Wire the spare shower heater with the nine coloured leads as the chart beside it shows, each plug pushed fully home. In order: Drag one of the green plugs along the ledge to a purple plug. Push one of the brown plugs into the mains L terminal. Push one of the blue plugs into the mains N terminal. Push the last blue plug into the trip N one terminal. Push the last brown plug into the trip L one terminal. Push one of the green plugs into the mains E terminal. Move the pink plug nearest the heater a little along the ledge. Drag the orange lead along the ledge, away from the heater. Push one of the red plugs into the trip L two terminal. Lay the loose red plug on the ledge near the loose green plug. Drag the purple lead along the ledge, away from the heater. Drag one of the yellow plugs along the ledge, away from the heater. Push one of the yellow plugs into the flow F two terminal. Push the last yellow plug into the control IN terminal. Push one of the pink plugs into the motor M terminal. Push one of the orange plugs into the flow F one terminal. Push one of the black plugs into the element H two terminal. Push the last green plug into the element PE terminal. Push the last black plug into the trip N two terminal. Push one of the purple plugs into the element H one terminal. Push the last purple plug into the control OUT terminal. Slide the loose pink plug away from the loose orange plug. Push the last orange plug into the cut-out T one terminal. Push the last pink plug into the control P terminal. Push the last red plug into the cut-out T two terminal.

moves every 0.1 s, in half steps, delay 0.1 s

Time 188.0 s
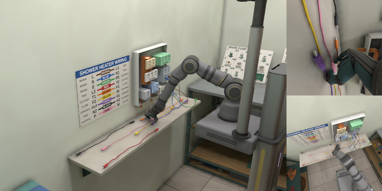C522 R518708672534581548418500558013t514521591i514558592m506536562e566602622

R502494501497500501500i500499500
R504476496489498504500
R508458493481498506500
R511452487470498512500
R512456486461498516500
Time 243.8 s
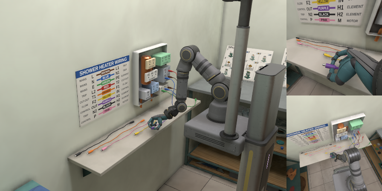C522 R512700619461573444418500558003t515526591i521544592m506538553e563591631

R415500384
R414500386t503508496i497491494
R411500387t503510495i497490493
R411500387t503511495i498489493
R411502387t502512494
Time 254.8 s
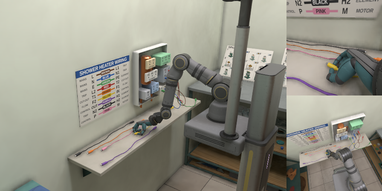C522 R492709623454573450426500567006t515524590i515548592m506537563e555601630

Rt500510496i501493495m500500497
Rt501513495i502490494
Rt500507497i501494497m500500497
Rt500509497i501493497m500500497
Rt501510496i502492496
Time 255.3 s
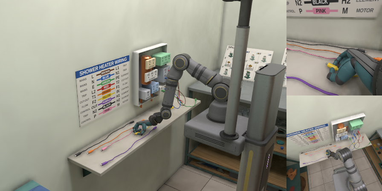C522 R493709623454573449426500567003t515527590i516547591m506537560e555601630

Rt501511495i502490494m500500497
hold
Rm500500498
Rm500500498
Rt501512495i501489493m500500498
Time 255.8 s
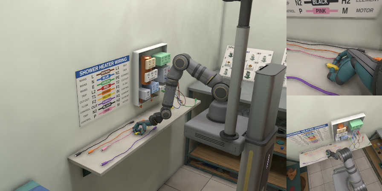C522 R493709623454573449426500567002t515527589i517547591m506538556e555601630

Rt501511496i501490494m500500498
R500498500t501510496i501491495m500500498
R499490493500498500500t501511496i502490495
R497478483500494500500t501512495i502489494
R491468460500488500500t501508497i499491495
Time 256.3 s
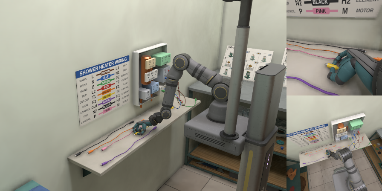C522 R493708622454573449426500567002t514528590i518547592m506538553e556600630

R482464437500482500500t501505498i499494497e502474470
R465470413500480500500i501494497e491482455
R449478396500484500500
R433486388t501505498
R421492385
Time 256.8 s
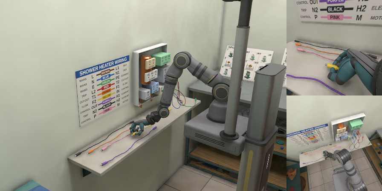C522 R487703608460573445419500559002t514528590i515547592m506538553e554597622

R416498387500498500500
R414500386t501506498i502493496
R414504386t501507497i502492495
R413506388t501509496i502491494
R414512390t501510495i501490493
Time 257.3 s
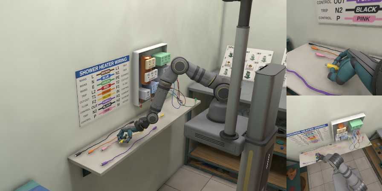C522 R470703585461573444418500558002t514528590i517547592m506538553e547603607

R417514396t502511495i501489493
R427516408t502512494i501488492
R437516424
R454518444
R469518463
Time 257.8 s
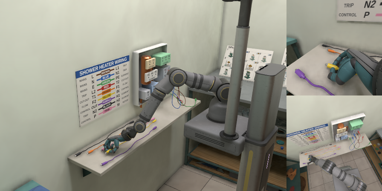C522 R455706567461573444418500558002t514528590i515547592m506538553e544614594

R483514480
R493508492t502508497i502492495
Rt501505498i501494497
hold
hold
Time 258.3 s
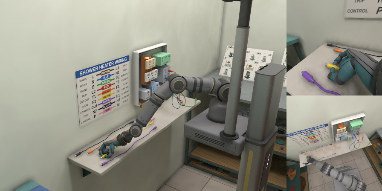C522 R452708563461573444418500558002t514528590i516547592m506538553e544618591

hold
hold
hold
R500498504
hold
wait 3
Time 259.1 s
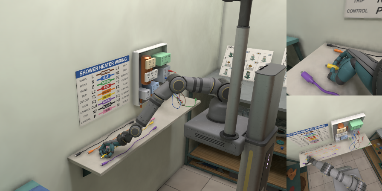C522 R452708563461573444418500558002t514528590i515547592m506538553e544618591

Rt500503499i500497498
Rt501500500i500499500
Rt500499500i500501500
Rt500498500i500502500
Rt500498500
Rt500497500i500503499
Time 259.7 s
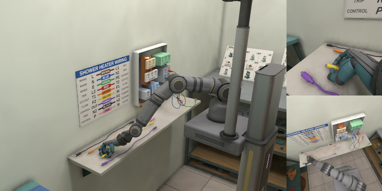C522 R452708563461573444418500558005t514526590i515549592m506538553e544618591

Rt500494501i499508499m500499503
Rt500496500m500499506
Rt500499500i499505500m500498506
Rm500500505
Rm500500505
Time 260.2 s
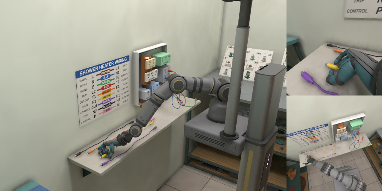C522 R452708563461573444418500558012t514521590i514557591m506536558e544618591

Rm499501504
hold
Rm499501503
hold
hold
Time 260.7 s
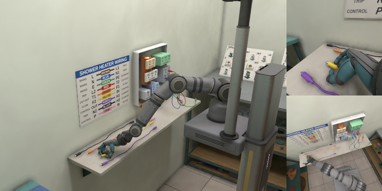C522 R452708563461573444418500558012t514522590i514557591m505537562e544618591

hold
hold
Rm501500501
hold
R510488507503504504500
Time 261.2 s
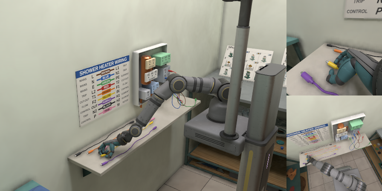C522 R452708563461573445418500558012t514522590i514557592m505537563e544618591

R522468513506510505500e516458472
R541456529514518507500
R557452542523526507500m500500499
R569458559530532504500
R576466571535534497500
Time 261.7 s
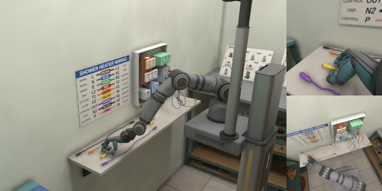C522 R458703567454576454424493565012t514522590i514557592m506537563e549607583

R576474580535534488500
R575480587537530480500
R574486590535526470500
R573490596535522466500
R572494603533518461500
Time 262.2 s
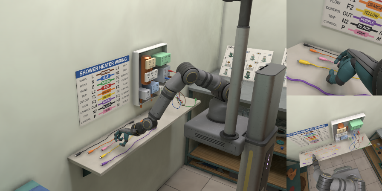C522 R472699584456588483437483576012t514522590i514557592m506537563e557598576

R571494609532512458500
R571494613529506456500
R571494618527502455500
R570494620527498455500
R569494621529496456500
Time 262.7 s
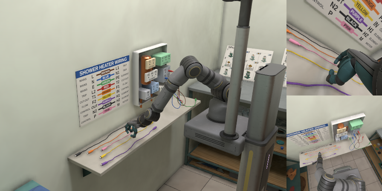C522 R487698606481598504437484576012t514522590i514557592m506537563e559591581

R567492621529492456500
R566492618529488456500
R565490617529486456500e501486538
R564490614528486458500
R560490613529484459500
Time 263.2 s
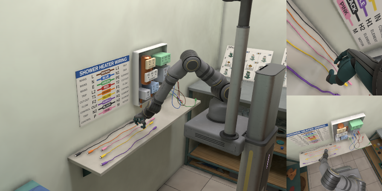C522 R500696629509597523428490569012t514522590i514557592m506537563e559588590

R558492609529484461500
R552494602528484462500
R547498590526486466500
R540506578521488472500
R533518563517490479500
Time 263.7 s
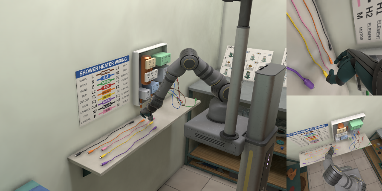C522 R512695650529586542420497560012t514522590i514557592m506537563e557588595

R523518543e481524497
R514514525505496494500
hold
hold
hold
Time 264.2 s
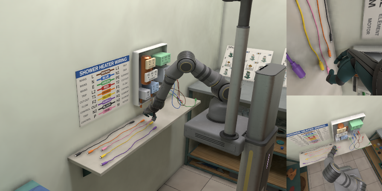C522 R515697657533581548418500557012t514522590i514557592m506537563e555591594

hold
R498518499
R496538498
R498548499
R499548502
R503540504500500500500
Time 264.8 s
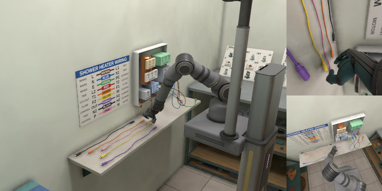C522 R515703657533581548418500557012t514522590i514557592m506537563e552596594

R504534506
R504524506
R503516504
R501508503
hold
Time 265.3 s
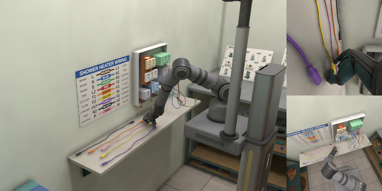C522 R515708657533581549418500557012t514522590i514557591m506537563e549600594

hold
Rt501502500i500498500
Rt501505500i501495500
hold
hold
Ri500495500
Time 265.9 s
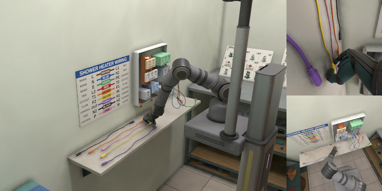C522 R515708657533581549418500557007t514526590i515554591m506537563e549600594

hold
Rt500501500i500496500
Rt500502500i500495500
hold
Rt500501500
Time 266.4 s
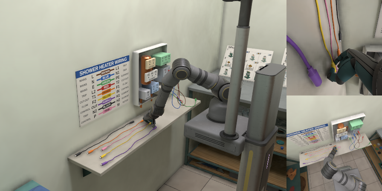C522 R515708657533581549418499557003t514528590i515550591m506537563e549600594

Rt501503498i501496498m500500499
Rt501508496i502492496m500500497
Rt502512494i503488493
Rm500500497
Rm500500497
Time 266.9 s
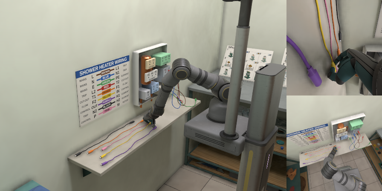C522 R515708657533581548418500557002t515529590i515549591m506537560e549600594

hold
Ri502488494m500500497
hold
hold
Rm500500498
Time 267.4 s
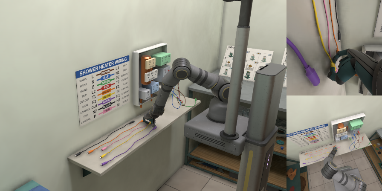C522 R515707658533581549418499557000t514530589i521547590m506537556e549600594

hold
hold
Ri496491495m500501498
hold
R503504495
R503496495
